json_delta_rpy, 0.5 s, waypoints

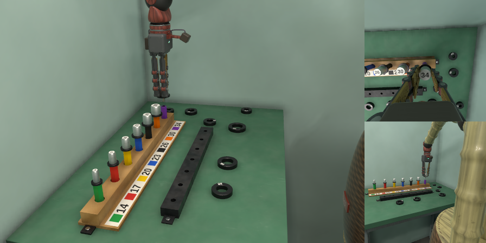R 750 -189 938, 1 0 -100, 0 -100 0, 32. Camera 419 789 1268, 24 -88 -40, -97 -25 -3

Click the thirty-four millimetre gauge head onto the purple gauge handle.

{"arm": {"position": {"x": -0.3, "y": 2.2, "z": -7.5}, "rotation": {"roll": -0.2, "pitch": -0.9, "yaw": 0.0}, "grip": 0.17}}
